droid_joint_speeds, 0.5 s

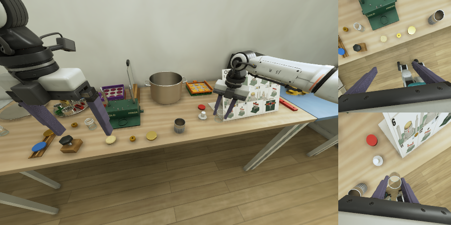R joints 97 35 -99 67 -83 88 -116, 579 -262 113, 0 0 -100, -53 -85 0, 43. L joints 108 57 -78 118 -68 108 -114, 360 240 252, 0 0 -100, 0 -100 0, 128. Torso joints 402. Base. Head 0 41. Camera 154 0 499, 75 0 -66, 0 -100 0

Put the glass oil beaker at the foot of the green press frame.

[0.11, -0.03, 0.07, 0.07, 0.04, 0.15, -0.32, 0.69, 0.00, 0.00, 0.00, 0.00, 0.00, 0.00, 0.00, 0.00, 0.000, 0.000, 0.000, 0.000, 0.00, 0.00]
